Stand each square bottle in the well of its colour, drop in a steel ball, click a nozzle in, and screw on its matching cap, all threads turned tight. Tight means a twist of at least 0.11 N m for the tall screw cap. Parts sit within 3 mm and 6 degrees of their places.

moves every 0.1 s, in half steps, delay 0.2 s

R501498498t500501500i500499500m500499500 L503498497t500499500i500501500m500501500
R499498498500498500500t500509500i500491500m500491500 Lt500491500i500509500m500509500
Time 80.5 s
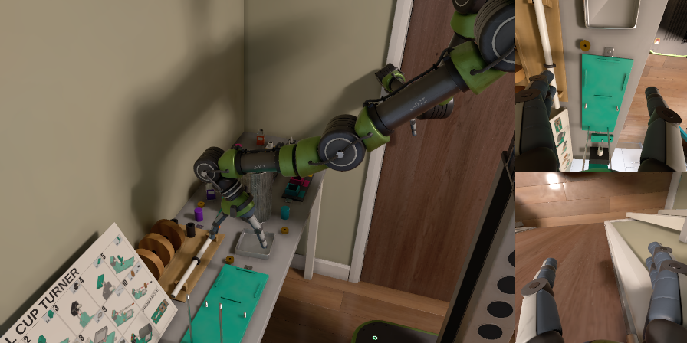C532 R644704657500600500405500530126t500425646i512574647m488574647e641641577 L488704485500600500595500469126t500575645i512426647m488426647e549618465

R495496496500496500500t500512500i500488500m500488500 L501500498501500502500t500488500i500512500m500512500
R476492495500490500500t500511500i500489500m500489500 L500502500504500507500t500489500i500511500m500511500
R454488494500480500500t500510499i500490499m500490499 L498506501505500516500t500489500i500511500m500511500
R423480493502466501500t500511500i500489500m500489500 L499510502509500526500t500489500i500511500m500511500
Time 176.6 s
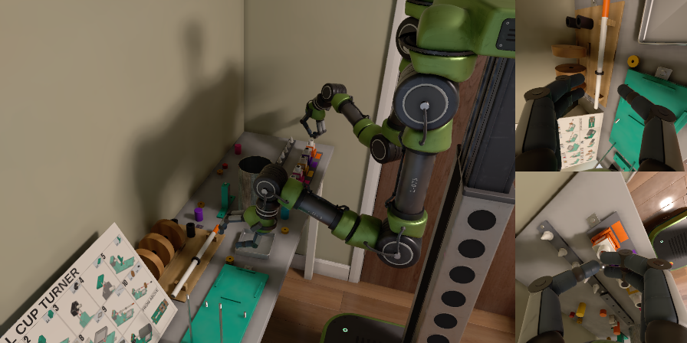C532 R559716663494600506568509427002t500490629i512507630m488510632e612677571 L484708491433571522567571479047t500533645i512469647m488469647e587678453

hold
hold
hold
hold
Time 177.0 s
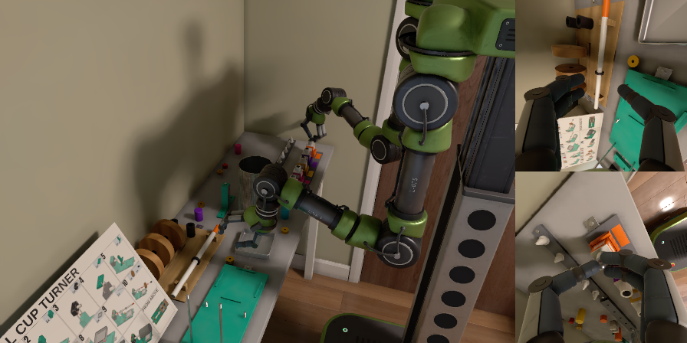C532 R559720664494600507567509427002t500490629i512507630m488510632e612677570 L484708491433571522567571479047t500533645i512469647m488469647e587678453

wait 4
Rt500498503i500502503m500498500
Rt500485513i500516513m500512511
Rt500461519i500540519m500535518
Rt500444514i500554515m500550515
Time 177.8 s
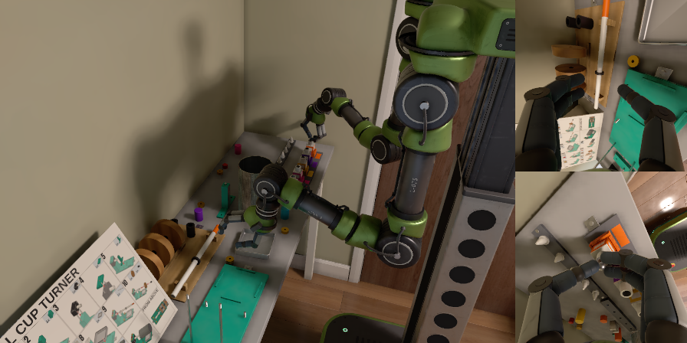C532 R559720664494600507567509427009t500486634i512511634m488512634e612677570 L484708491433571522567571479047t500533645i512469647m488469647e587678453

Rt500451503i500550504m500555509
Rt500470497i500531498m500546501
Ri500515497m500521497
Rm500509498
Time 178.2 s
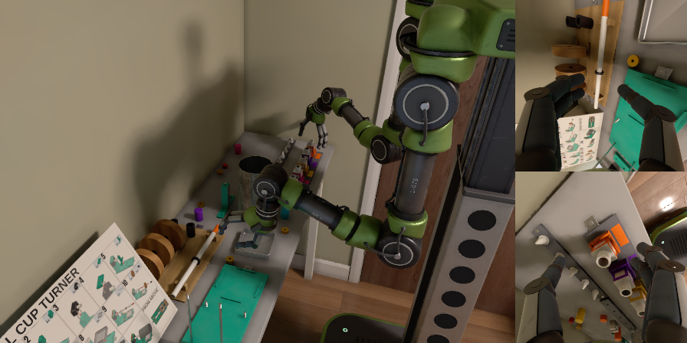C532 R559720663494600506567509427120t500429647i512568648m488565649e612677570 L484708491433571522567571479047t500533645i512469647m488469647e587678453

hold
R501494498t500508500i500492499m500492499
R501490498t500512500i500489500m500489500
R496480499t500511499i500489499m500490499
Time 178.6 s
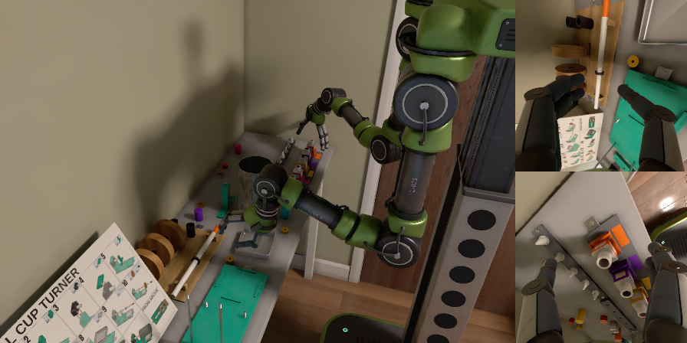C532 R559719663494600507567509427126t500427646i512571647m488572647e612677570 L484708491433571522567571479047t500533645i512469647m488469647e587678453

R489470501499496498500t500510499i500489499m500490499
R478466504495492494500t500511500i500489500m500490500
R463468505492486491500t500512500i500488500m500489500
R448476507491482489500t500512500i500488500m500488500
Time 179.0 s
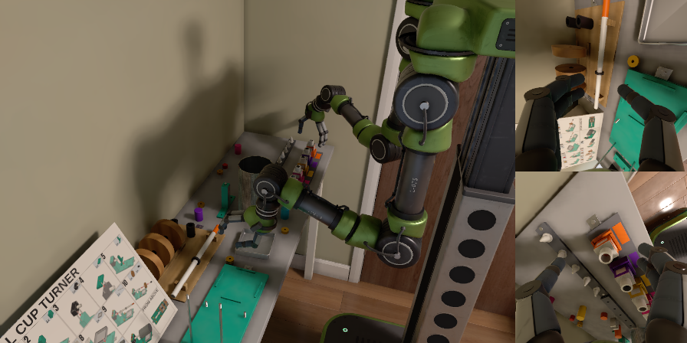C532 R558716664495600506569507428098t500441645i512556646m488557647e611677572 L484708491433571522567571479047t500533645i512469647m488469647e587678453

R441488507490478486500t500512500i500488500m500489500
R439498509491478489500t500512500i500488500m500489500
R441506507491478489500t500512500i500488500m500488500
R441514507492480491500t500512500i500488500m500488500
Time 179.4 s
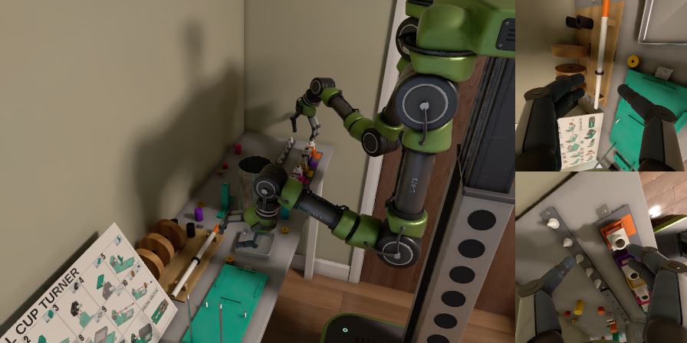C532 R550713665501600501576499435073t500454646i512544647m488545647e606675579 L484708491433571522567571479047t500533645i512469647m488469647e587678453

R444520506494480494500t500512500i500488500m500488500
R448526505495480496500t500512500i500488500m500488500
R452534506497482497500t500512500i500488500m500488500
R459538504497484497500t500512500i500488500m500487500
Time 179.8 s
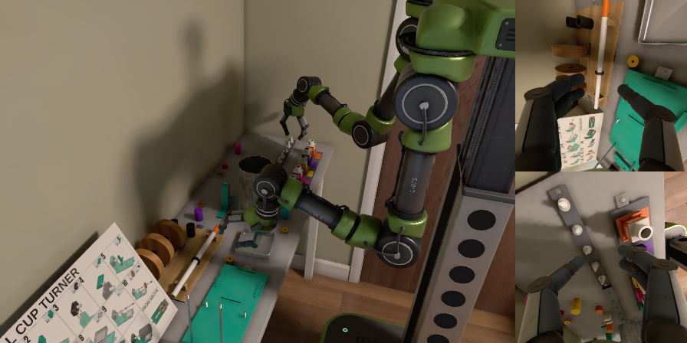C532 R540716667507600496583492445045t500469646i512530647m488532647e599672587 L484708491433571522567571479047t500533645i512469647m488469647e587678453

R470540503499488498500t500502499i500498499m500498499
R481536501t500504499i500497499m500496499
R492526500500496500500t500501500i500499500m500499500
R499514498t500505500i500497500m500496500
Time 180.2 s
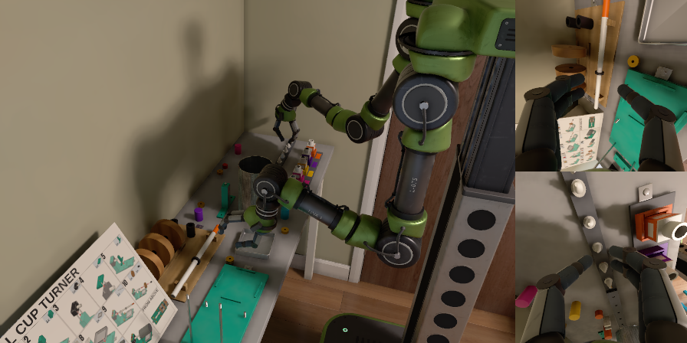C532 R533724668510599495588489453025t500479645i512520646m488521646e594669592 L484708491433571522567571479047t500533645i512469647m488469647e587678453

Ri500497500
Rt500502500i500498500m500497500
Rt500502500
Rt500502500i500498500m500498500
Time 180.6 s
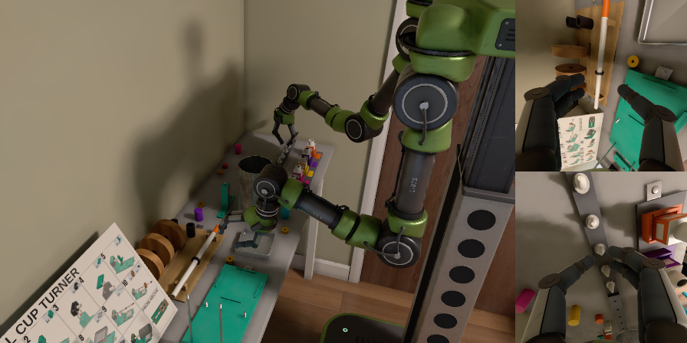C532 R532726668509599495588489454017t500483645i512517646m488517646e593669592 L484708491433571522567571479047t500533645i512469647m488469647e587678453

Rt500501500i500499500m500499500
R501498498t500499500m500499500
R501502498
R501506498
R501516498
R501526498
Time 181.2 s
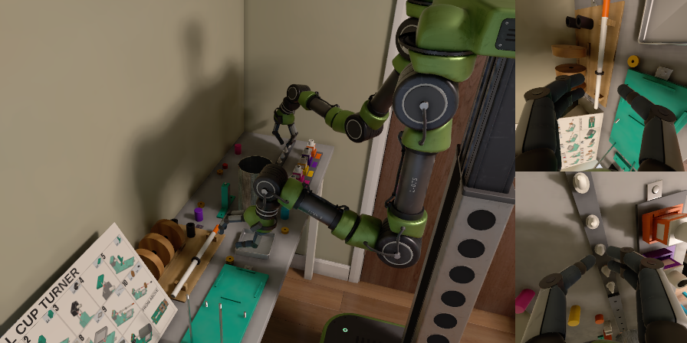C532 R532726668509599495588489454016t500483645i512516646m488516646e593669592 L484708491433571522567571479047t500533645i512469647m488469647e587678453

R501532498
R501530498
R501522498
R501514498
